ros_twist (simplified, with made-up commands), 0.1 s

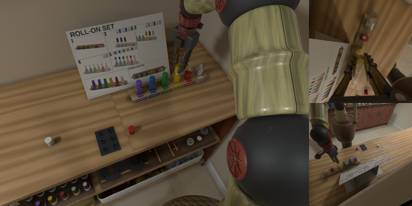R 675 251 150, -1 1 -100, -39 -92 0, 23. Base. Camera 11 172 796, 55 14 -82, 33 -94 6

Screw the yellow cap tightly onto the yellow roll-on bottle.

twist: {linear: {x: 0.028, y: 0.003, z: -0.041}, angular: {x: -0.03, y: -0.02, z: 0.45}}
gripper: {position: 0.014}
cmd_vel: {linear: {x: 0.000, y: 0.000}, angular: {z: 0.00}}
